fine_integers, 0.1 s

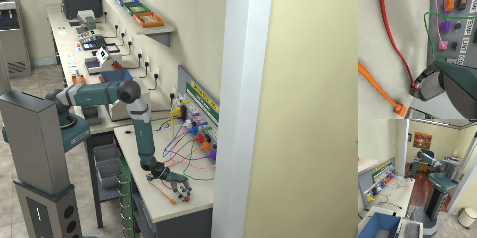R 218 -557 833, -34 -63 -70, 88 -48 1, 2, tips 15 35 124, 16 60 126, 6 44 69. Base. Camera -946 -1194 2007, 75 44 -50, 50 -86 0
21762,-55711,83270,22125,13099,-9335,228,1475,3454,12398,1550,5990,12571,636,4375,6872,0,0,0

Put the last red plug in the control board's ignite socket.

21646,-55701,83556,22175,13130,-9346,8,1876,5810,11500,2000,3586,11574,636,4376,6664,7,0,-3
